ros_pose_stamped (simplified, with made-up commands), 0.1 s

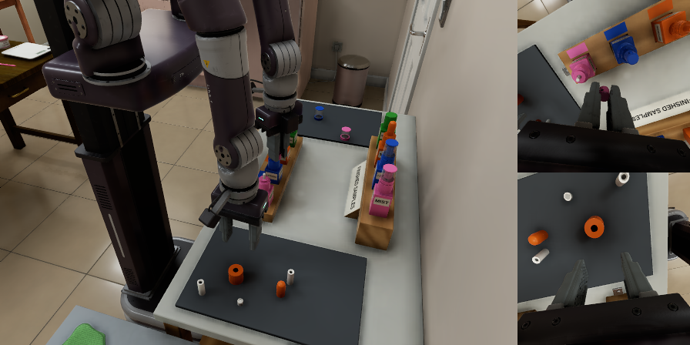R 350 -308 79, -1 1 -100, -100 8 1, 48. L 370 -95 145, 1 1 -100, 59 81 1, 15. Base. Camera 524 -780 646, -22 75 -62, 96 29 1
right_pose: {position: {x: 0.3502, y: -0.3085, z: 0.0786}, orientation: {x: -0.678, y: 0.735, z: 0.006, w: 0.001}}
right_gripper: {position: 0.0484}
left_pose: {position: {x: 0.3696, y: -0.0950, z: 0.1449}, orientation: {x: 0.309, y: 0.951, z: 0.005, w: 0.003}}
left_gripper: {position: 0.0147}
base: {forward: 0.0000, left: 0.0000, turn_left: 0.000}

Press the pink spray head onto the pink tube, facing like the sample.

right_pose: {position: {x: 0.3502, y: -0.3426, z: 0.0640}, orientation: {x: -0.740, y: 0.673, z: 0.001, w: -0.002}}
left_pose: {position: {x: 0.3500, y: -0.1271, z: 0.1360}, orientation: {x: 0.235, y: 0.972, z: 0.000, w: 0.001}}
left_gripper: {position: 0.0076}
base: {forward: 0.0001, left: 0.0000, turn_left: 0.000}
